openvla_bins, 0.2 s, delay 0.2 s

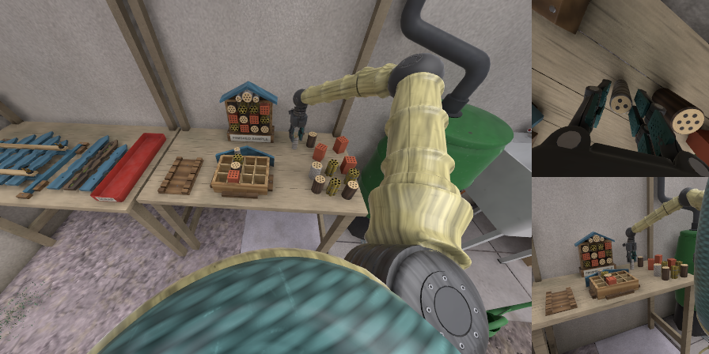R 179 -241 1057, 0 65 76, 98 -16 14, 42. Head -26 49. Camera 736, 0 -65 -76

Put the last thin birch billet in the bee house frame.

126 127 125 128 128 128 53 128 128
